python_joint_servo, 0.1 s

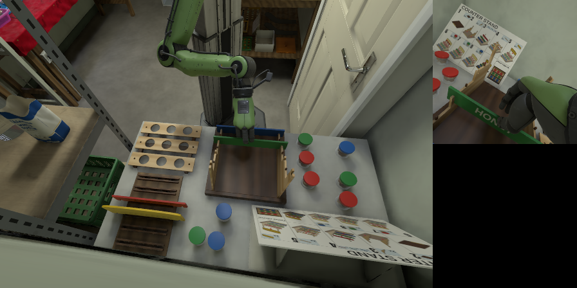R joints -10 36 120 -81 67, 431 -372 137, 15 -1 -99, 65 -75 11, 15, tips 15 32 124, 23 62 125, 6 62 126, -10 40 65. Torso joints 802. Base. Camera 666 -700 741, -41 32 -85, 69 73 -6
arm.servo_j([-0.179, 0.636, 2.101, -1.418, 1.172])
arm.gripper.move(0.015)
arm.move_thumb(0.015, 0.032, 0.124)
arm.move_index(0.023, 0.062, 0.125)
arm.move_middle(0.006, 0.062, 0.126)
arm.move_ring(-0.010, 0.040, 0.065)
torso.move(0.802)
base.move(0.000, 0.000, 0.000)

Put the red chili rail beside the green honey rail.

arm.servo_j([-0.266, 0.756, 2.128, -1.413, 1.285])
arm.move_index(0.023, 0.063, 0.125)
arm.move_middle(0.005, 0.062, 0.126)
arm.move_ring(-0.010, 0.040, 0.066)
